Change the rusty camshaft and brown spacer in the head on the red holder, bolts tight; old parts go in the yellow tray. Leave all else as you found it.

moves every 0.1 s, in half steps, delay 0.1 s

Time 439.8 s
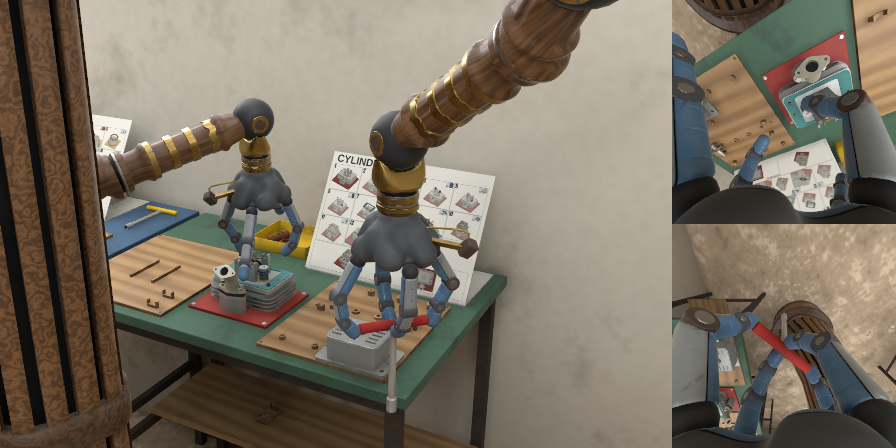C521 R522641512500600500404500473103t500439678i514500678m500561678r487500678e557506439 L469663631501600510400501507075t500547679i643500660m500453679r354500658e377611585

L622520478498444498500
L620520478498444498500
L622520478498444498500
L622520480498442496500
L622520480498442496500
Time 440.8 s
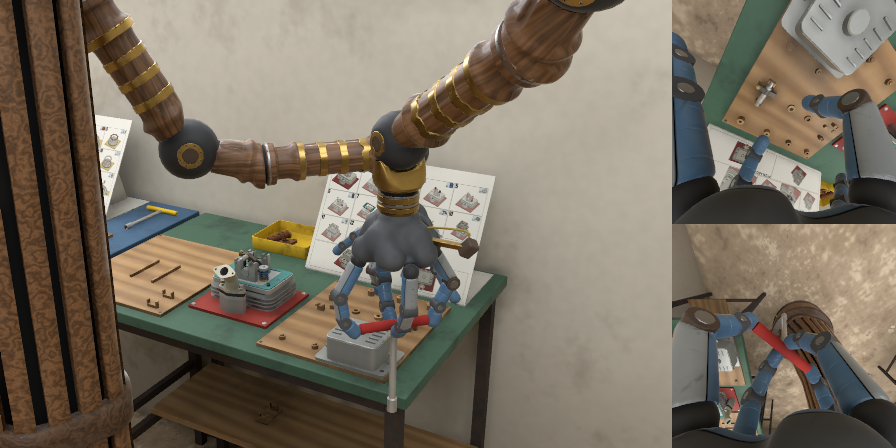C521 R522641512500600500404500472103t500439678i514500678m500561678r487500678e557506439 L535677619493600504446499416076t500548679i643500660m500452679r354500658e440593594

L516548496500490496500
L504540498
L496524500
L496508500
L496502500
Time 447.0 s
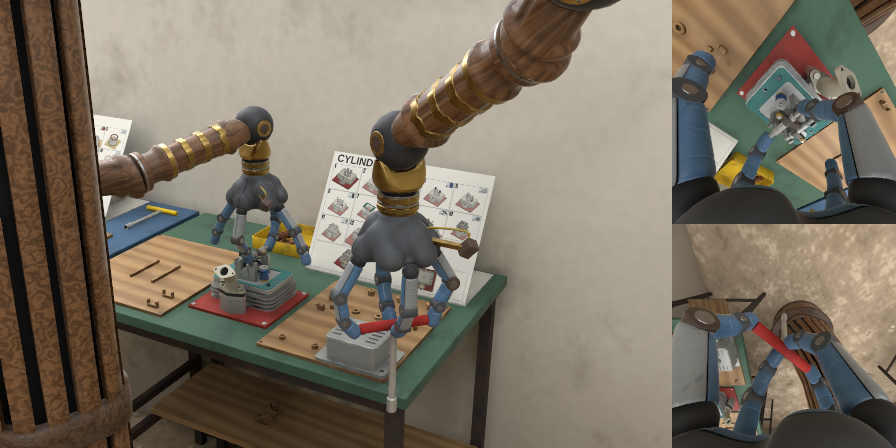C521 R522641512500600500404500472103t500439678i514500678m500561678r487500678e557506439 L458672652500600500451500413058t500539678i621500674m500462679r378500675e376610587

hold
hold
hold
L498512500
L498524500
L498524500
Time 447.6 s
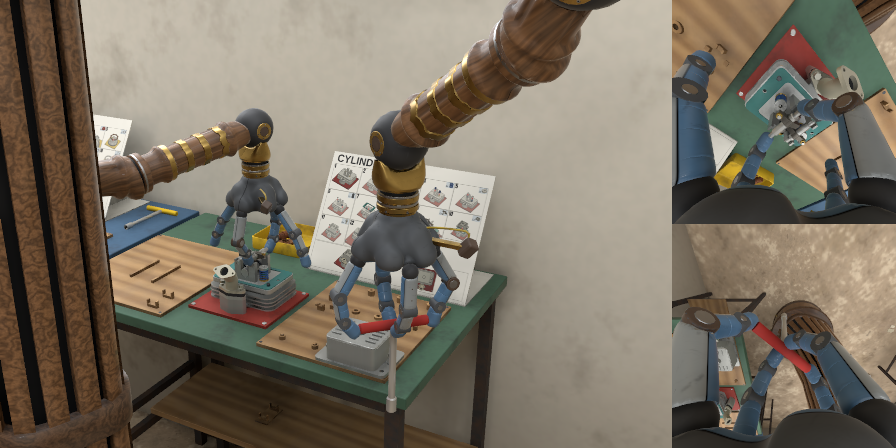C521 R522641512500600500404500472103t500439678i514500678m500561678r487500678e557506439 L458675652500600500451500413058t500539678i621500674m500462679r378500675e376610587

L496518500500500500500
hold
hold
L498500500
Lt500496499m501507497r501500500
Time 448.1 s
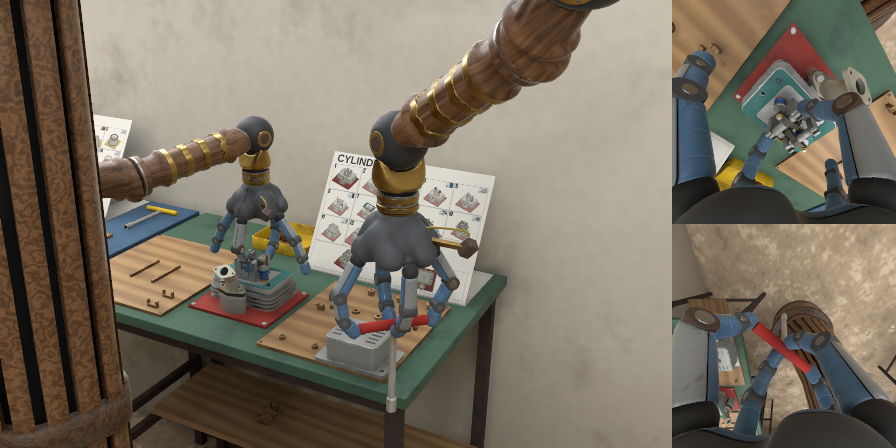C521 R522641512500600500404500472103t500439678i514500678m500561678r487500678e557506439 L458677652500600500451500413058t500539678i621500674m500462679r378500675e376610587

Lt500497499m500506498
Lt500499500m500502500r499500500
Lt500501500m500499500r499500500
Lt500501500m500498500
Lt500502500m500498500
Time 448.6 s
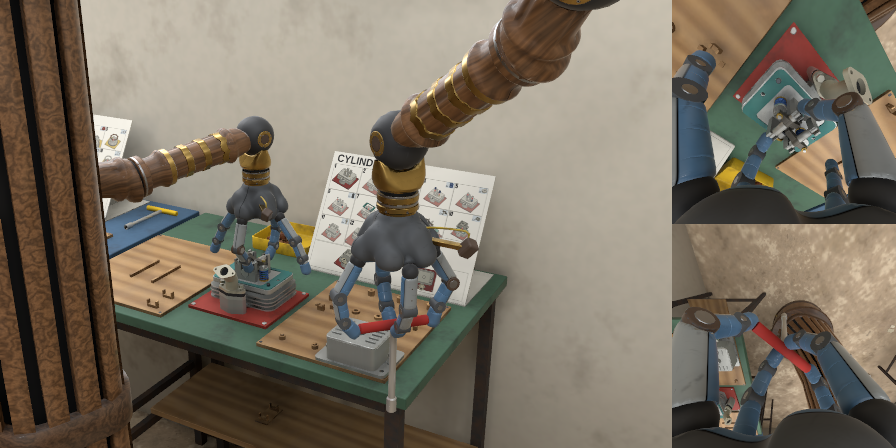C521 R522641512500600500404500473103t500439678i514500678m500561678r487500678e557506439 L458677652500600500451500413061t500541679i621500674m500460679r378500675e376610587

Lt500502500m500497500
Lt500506500i505500498m500493500r496500497
Li513500492m500493500r486500491
Li518500488r484500489
Li517500488r484500489
L498496500t500501500i512500491r488500491
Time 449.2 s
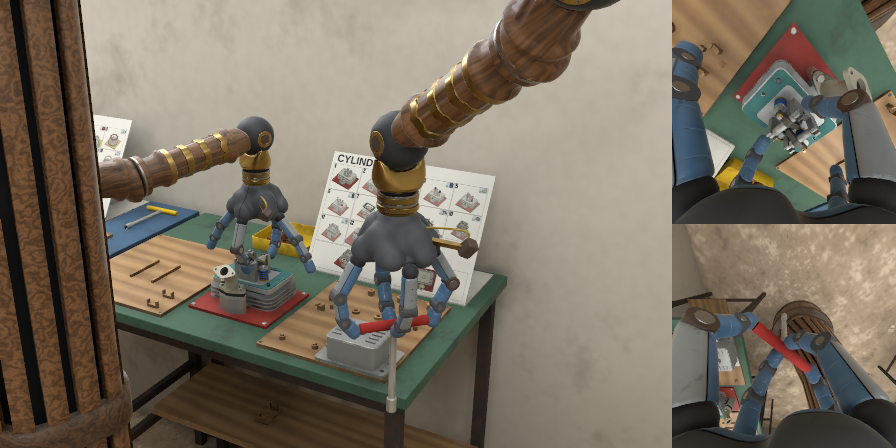C521 R522641512500600500404500473103t500439678i514500678m500561678r487500678e557506439 L458677652500600500451500413075t500547679i638500664m500453679r363500664e376610587

L498484500i507500495r492500494
L496470500i504500497r496500496
L496458500
L496452500r499500499
L498460500r497500497
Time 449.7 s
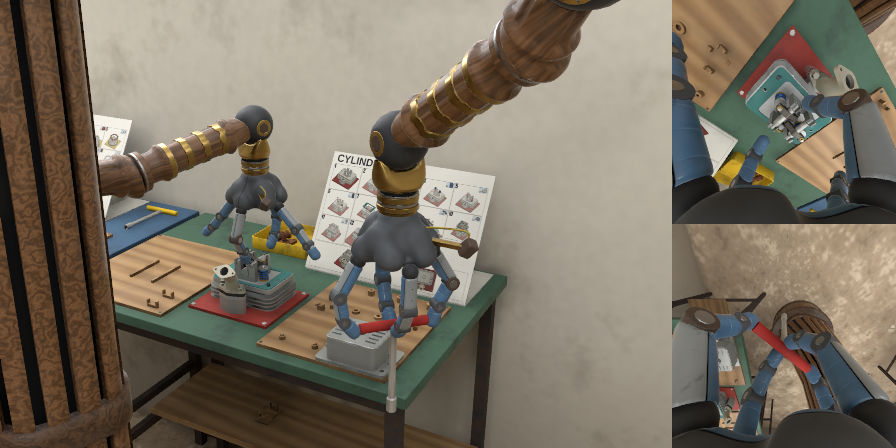C521 R522641512500600500404500472103t500439678i514500678m500561678r487500678e557506439 L457668652500600500451500413075t500548679i645500658m500452679r358500662e377610587

L498472500r497500497
L498486500r495500496
L498494502
Li501500499r495500496
Lr497500497
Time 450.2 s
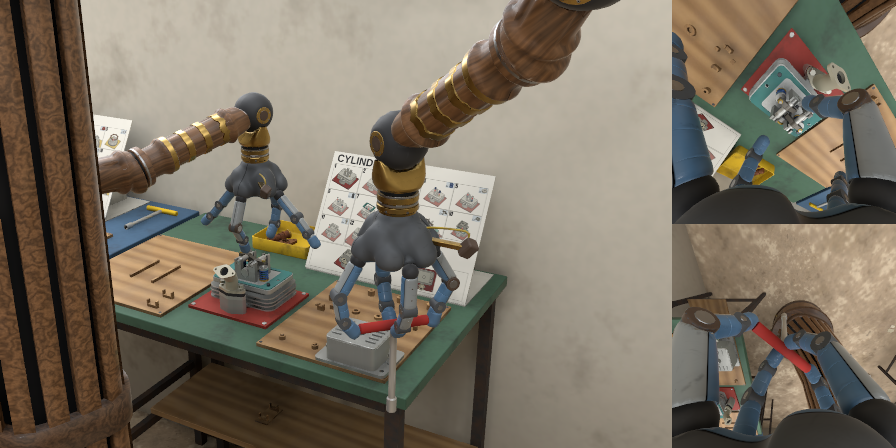C521 R522641512500600500404500473103t500439678i514500678m500561678r487500678e557506439 L458665652500600500451500413075t500548679i645500658m500452679r355500659e377610587

Lr499500499
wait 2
Lt500509503i495500504m500491502r505500504
Lt500525505i484500512m500471505r516500512
Lt500545503i472500518m500451502r528500517
Lt500550498i470500517m500453498r530500516
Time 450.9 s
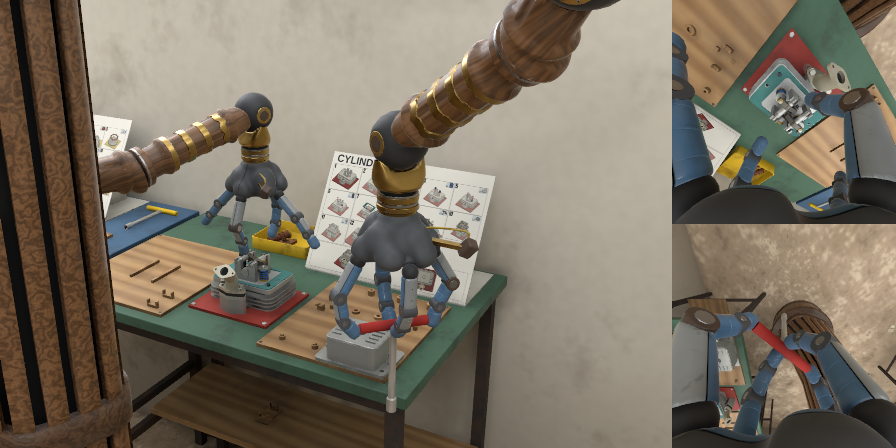C521 R522641512500600500404500473103t500439678i514500678m500561678r487500678e557506439 L458665652500600500451500413111t500565683i636500665m500434683r364500665e377610587

Lt500533496i478500511m500465495r521500510
Lt500518496
Lt500508498
hold
Lt500500499
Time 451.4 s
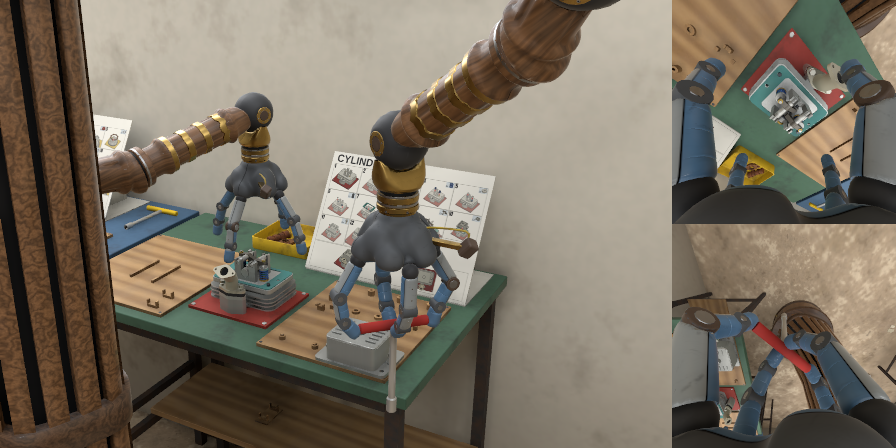C521 R522641512500600500404500473103t500439678i514500678m500561678r487500678e557506439 L458665652500600500451500413195t500611679i610500679m500391679r390500678e377610587

L500500496500502500500t500491500i495500500m500504500r505500501
L508498488500504500500t500486500i490500500m500510500r511500501
L516498480500508500500i489500500m500511500r512500500
L520498474500510500500t500492499i489500499m500510499r510500499
L524498470500510500500t500495499i489500499m500510499r510500499
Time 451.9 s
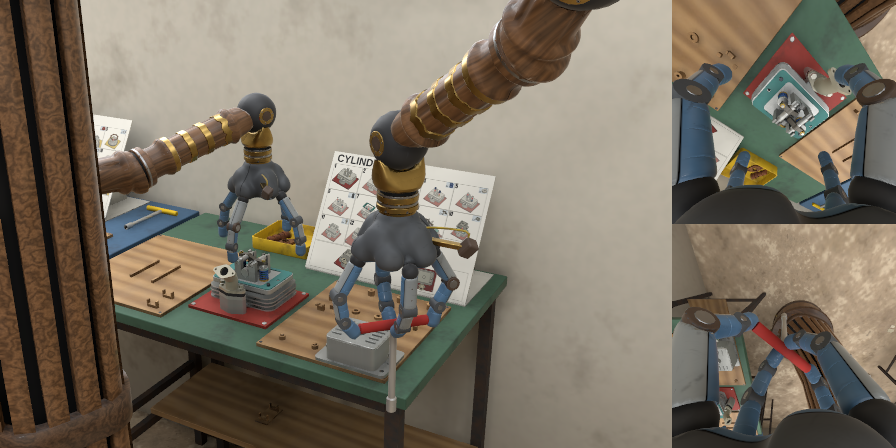C521 R522641512500600500404500473103t500439678i514500678m500561678r487500678e557506439 L460665649500600500447500415176t500598679i599500679m500402679r402500679e378611587

L529498464500512500500t500495500i489500500m500511500r511500500
L533498457498514500500t500494500i488500500m500512500r512500500
L537498451498516500500t500493500i487500500m500512500r512500500
L537498451500518498500t500492500i488500500m500512500r512500500
L537498451500518498500t500492500i488500500m500512500r512500500
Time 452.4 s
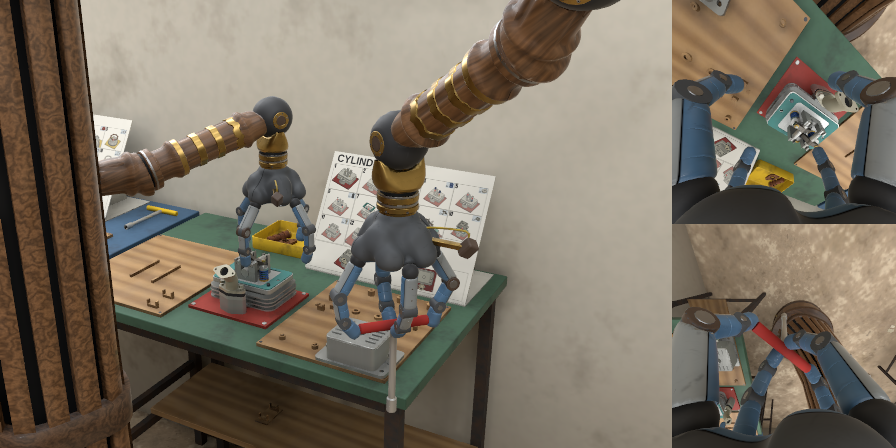C521 R522641512500600500404500473103t500439678i514500678m500561678r487500678e557506439 L470664637499600500437499423149t500588679i580500679m500419679r419500679e380611587

L539496451500518500500t500492500i488500500m500512500r512500500
L541496449498518500500t500491500i488500500m500512500r512500500
L541498449498516498500t500491500i488500500m500512500r512500500
L539498449500516498500t500490500i488500500m500512500r512500500
L541496449500518500500t500489500i488500500m500512500r512500500
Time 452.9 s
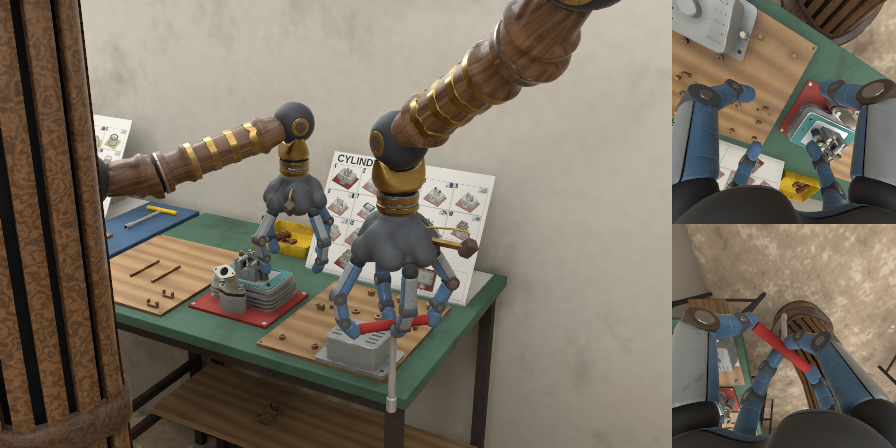C521 R522641512500600500404500472103t500439678i514500678m500561678r487500678e557506439 L482664623500600500425500434117t500574679i562500679m500437679r437500679e385610588

L541496449500518500500t500488500i488500500m500512500r512500500
L539496449498518498500t500488500i488500500m500512500r512500500
L539496451498518498500t500488500i488500500m500512500r512500500
L541498449500518498500t500488500i488500500m500512500r512500500
L539498449500516498500t500488500i488500500m500512500r512500500
